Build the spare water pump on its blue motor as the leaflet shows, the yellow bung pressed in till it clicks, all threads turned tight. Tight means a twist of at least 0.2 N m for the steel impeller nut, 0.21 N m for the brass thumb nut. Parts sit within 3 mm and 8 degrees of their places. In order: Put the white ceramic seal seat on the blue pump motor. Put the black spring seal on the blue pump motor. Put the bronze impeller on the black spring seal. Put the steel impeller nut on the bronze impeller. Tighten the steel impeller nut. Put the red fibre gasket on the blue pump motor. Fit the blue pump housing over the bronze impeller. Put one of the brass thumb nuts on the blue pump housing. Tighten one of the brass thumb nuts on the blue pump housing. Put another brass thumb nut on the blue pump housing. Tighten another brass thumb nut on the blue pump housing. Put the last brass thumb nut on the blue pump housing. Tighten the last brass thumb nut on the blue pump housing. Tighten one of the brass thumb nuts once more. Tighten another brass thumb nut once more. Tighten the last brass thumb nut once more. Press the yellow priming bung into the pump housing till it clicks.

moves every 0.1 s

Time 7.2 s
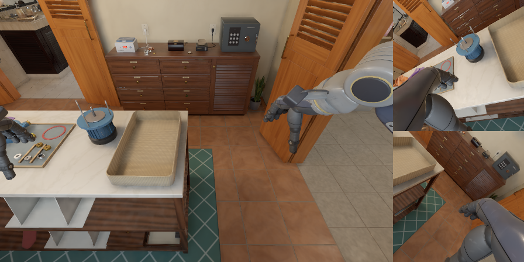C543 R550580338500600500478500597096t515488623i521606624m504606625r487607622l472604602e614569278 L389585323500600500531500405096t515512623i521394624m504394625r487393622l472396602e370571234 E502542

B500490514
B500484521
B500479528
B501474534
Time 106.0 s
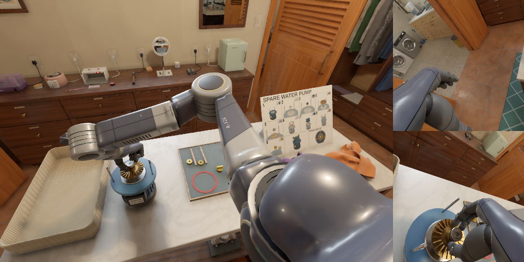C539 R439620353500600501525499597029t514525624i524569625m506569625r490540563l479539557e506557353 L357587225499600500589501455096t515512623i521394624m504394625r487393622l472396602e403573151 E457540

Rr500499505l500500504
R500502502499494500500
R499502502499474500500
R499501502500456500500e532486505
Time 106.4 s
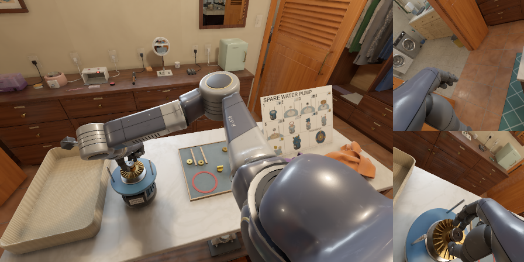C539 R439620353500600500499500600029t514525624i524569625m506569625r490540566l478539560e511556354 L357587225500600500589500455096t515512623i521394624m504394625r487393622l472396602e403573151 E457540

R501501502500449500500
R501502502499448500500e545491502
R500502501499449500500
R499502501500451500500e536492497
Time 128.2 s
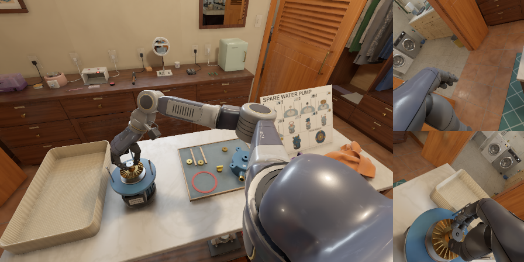C539 R439620353500600500410500455017t515530624i524561625m506563625r490540563l479539557e536577355 L357587225499600500589501455096t515512623i521394624m504394625r487393622l472396602e403573151 E457540

R499501503500510500500r500500497l501501498
R499501503500527499500l501501498e517480500
R500501503500538500500r500500497l500501498
R500501503500540501500
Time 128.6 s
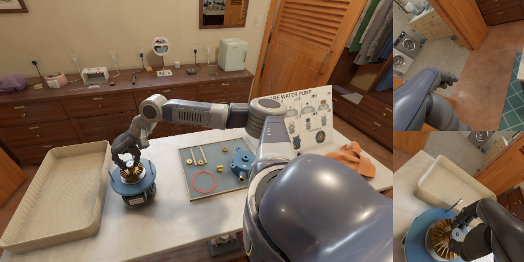C539 R439621353500600501400500496017t515530624i524561625m507563625r491540560l479540554e542573354 L357587225499600500589501455096t515512623i521394624m504394625r487393622l472396602e403573151 E457540

R500502502500539500500t501519494i498491497m499489496r499501497l500500498e502475501 Le510505493
R500501503500533500500t502523492i498489496m499487495l500501498e495491502 Le510506493
R499501503500519501500t503524491m499486494
Rt503523492r500501499l500501499
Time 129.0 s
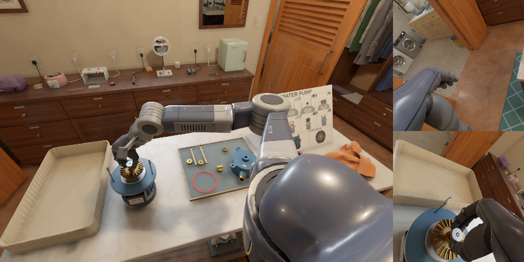C539 R439620353499600501406499534017t515530624i524560625m507563625r490541557l478541552e543570354 L357587225499600500589500455096t515512623i521394624m504394625r487393622l472396602e403572151 E457540

R500501503t502518494i498493497m499490496r500501499l500501499
Rt502517495i498493498r500501499
R500501503499506499500r500501499e493501501
R500502502499523499500r500501499e483518501
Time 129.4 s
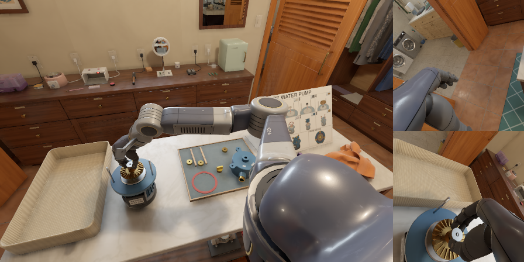C539 R439622353500600500409500541017t516530624i524561625m507563626r490542556l478542551e543573354 L357588225499600500589501455096t515512623i521394624m504394625r487393622l472396602e403574151 E457540

R500502502500539500500e472517503
R500501502500547500500t501518494i498492497
R500501502500547500500t502521493i498490496m499488495
R500501502500530500500t502523492i498489496m499487495
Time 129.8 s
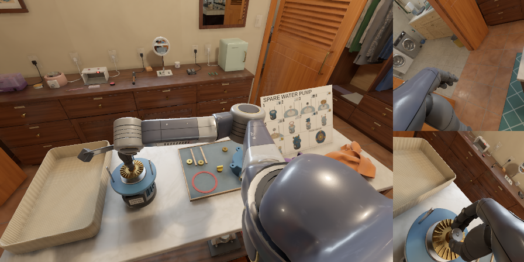C539 R439620353500600500452499588017t514530624i523560625m507563626r490543556l478542551e530578355 L357587225500600500589500455096t515512623i521394624m504394625r487393622l472396602e403572151 E457540

Rt503521493i498490497
Rt504518494i499493497m499489495
Rt505521493i498491496m499487494
Rt503517495i499492497m499490496
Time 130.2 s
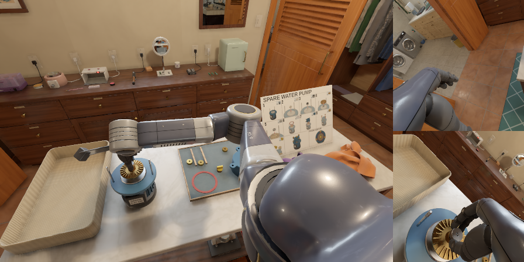C539 R439620353500600500455499590017t514530624i524560625m506563626r490543556l478542551e528578355 L357587225499600500589501455096t515512623i521394624m504394625r487393622l472396602e403572151 E457540

Rt500506499i499497500m500497499
Rt499499500i500501500m500501500
Rt499498500i499502500m500502500
Rt500497500i500503500m500503500
Rt500496500i500504500m500504500
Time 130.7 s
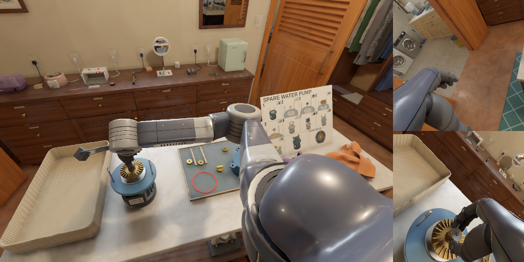C539 R439620353500600500456500590023t514527624i524563626m506566626r490543556l478542551e528578355 L357587225499600500589501455096t515512623i521394624m504394625r487393622l472396602e403573151 E457540

Ri500507500m500504500r500498504l501498502
Rt501499500r500499504l500499503
Rt501500500i500503500r500498507l501498505
Rt501500500m500500499r500499505l500499503
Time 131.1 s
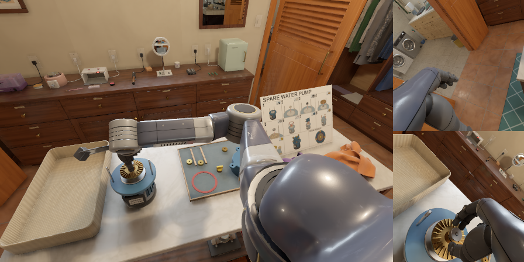C539 R439620353500600500455500590030t514525624i524570626m506570626r490541560l478540554e528578355 L357587225499600500589501455096t515512623i521394624m504394625r487393622l472396602e403573151 E457540

Ri500499500r500500504
Rr500500502l500500502
Rr500500502
Rr500500502
Rl500500502
hold
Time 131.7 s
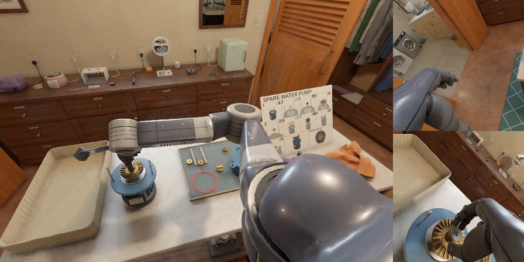C539 R439620353500600500455500590030t515525624i524569625m506569625r490540566l478539559e528578355 L357587225499600500589501455096t515512623i521394624m504394625r487393622l472396602e403573151 E457540

hold
R500503502500480500500e511492501
R500503502500460499500
R501502502500454500500
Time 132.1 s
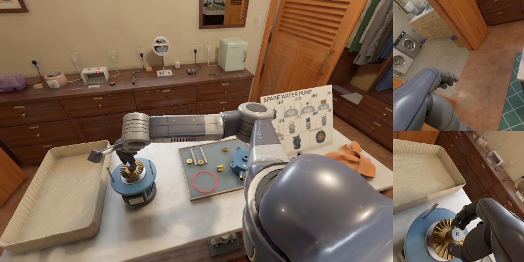C539 R439620353501600501425500567030t515525624i524569625m506569625r490540566l478540559e535577355 L357587225500600500589500455096t515512623i521394624m504394625r487393622l472396602e403572152 E457540

R501502502499454500500e522493497
R500502503499456500500e514489499
R499501503499458501500
R498501502499468501500
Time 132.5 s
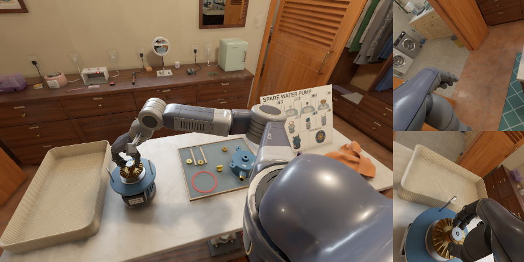C539 R439620353500600500400500510030t515525624i524569625m506569625r490540566l478540559e543578353 L356587225499600500589501455096t515512623i521394624m504394625r487393622l472396602e403573151 E457540

R499501502500485501500
hold
hold
Rt500505500i500495500m500496500
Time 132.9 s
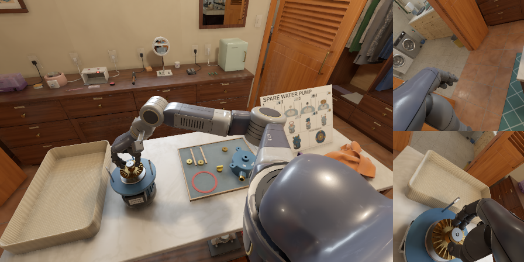C539 R439620353500600501400500502029t515525624i524569626m506569625r490540566l478540559e543579353 L357587225499600500589501455096t515512623i521394624m504394625r487393622l472396602e403572151 E457540

hold
Rt500505500i500494500m500496500
Rt500499500i500494500m500496500
Rt500499500i500494500m500496500
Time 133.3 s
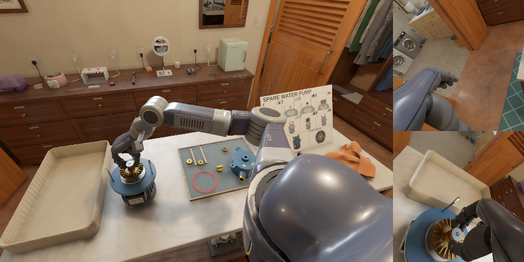C539 R439620353500600501400500502021t515527625i524562626m506564625r490540566l478540559e543579353 L356587225499600500589501455096t515512623i521394624m504394625r487393622l472396602e403572151 E457540

Ri500499499m500495500
R500502503t501508498i499496498m500498499
Rt502521494i498491497m499494497r500500497l501500498
Rt502526491i498488496m499492495
